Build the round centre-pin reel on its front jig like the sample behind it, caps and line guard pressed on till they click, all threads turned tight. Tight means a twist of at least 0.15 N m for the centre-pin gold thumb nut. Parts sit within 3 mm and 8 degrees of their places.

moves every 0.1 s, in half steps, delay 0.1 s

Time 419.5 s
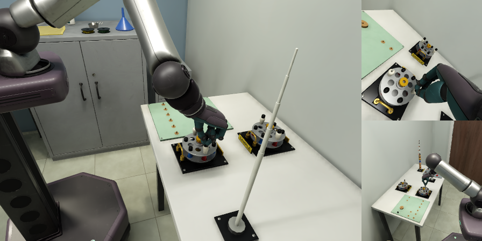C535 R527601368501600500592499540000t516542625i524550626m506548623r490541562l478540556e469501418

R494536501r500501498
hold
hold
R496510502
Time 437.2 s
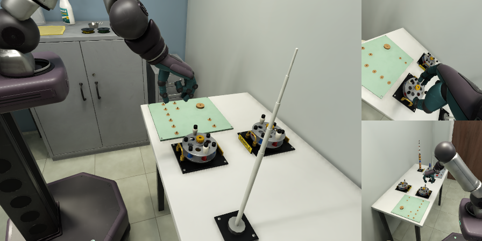C535 R505576384500600500591500540040t515519624i523574625m506574625r490540566l478539559e443476432

done
